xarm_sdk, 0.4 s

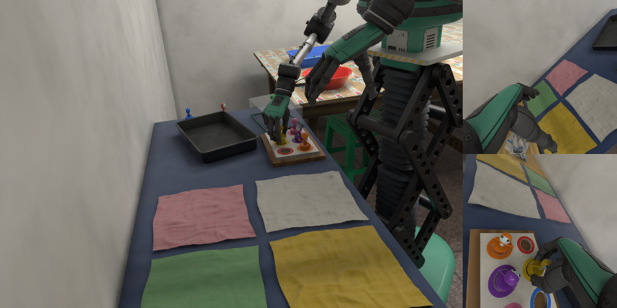R 341 -182 52, 0 -1 -100, 89 45 0, 27, tips 15 25 124, 24 67 125, 6 67 125, -10 43 56, -22 41 51. L 480 296 350, 1 -1 -100, -87 49 -1, 96, tips 15 12 123, 21 -106 124, 4 -106 125, -13 -107 122, -28 -104 102. Base. Camera 968 875 608, -34 -83 -44, -89 43 -11
right.set_servo_cartesian([340.5, -181.6, 52.4, -179.8, 0.6, 117.0])
right.set_gripper_position(236)
right.move_thumb(15.1, 25.2, 124.3)
right.move_index(23.7, 66.9, 125.2)
right.move_middle(6.3, 66.7, 125.4)
right.move_ring(-9.9, 42.9, 55.9)
right.move_little(-21.8, 41.4, 51.2)
left.set_servo_cartesian([480.5, 296.2, 349.5, -179.3, -0.2, -119.1])
left.set_gripper_position(850)
left.move_thumb(15.1, 12.0, 123.1)
left.move_index(21.1, -105.7, 124.2)
left.move_middle(4.0, -106.2, 125.3)
left.move_ring(-12.5, -106.9, 121.6)
left.move_little(-28.1, -104.4, 102.2)
base.move(0.0, 0.0, 0.0)

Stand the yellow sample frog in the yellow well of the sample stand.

right.set_servo_cartesian([340.8, -181.8, 45.7, -179.7, 0.6, 117.0])
right.set_gripper_position(108)
right.move_thumb(16.2, 40.1, 120.4)
right.move_index(22.6, 59.4, 123.4)
right.move_middle(6.4, 59.2, 122.2)
right.move_ring(-10.0, 43.2, 55.7)
right.move_little(-21.1, 40.6, 52.0)
